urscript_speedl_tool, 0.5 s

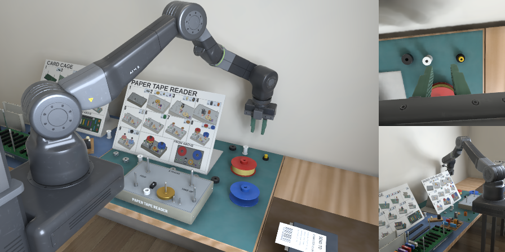R 290 525 1080, 7 98 16, 91 1 -42, 29. Base. Camera 1389, 2 43 90, 100 -4 0

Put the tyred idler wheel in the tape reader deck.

speedl(in_tool([-0.025, 0.086, 0.135, 0.00, 0.05, -0.01]), a=5)
rq_move(188)
set_base([0.000, 0.000, 0.000])
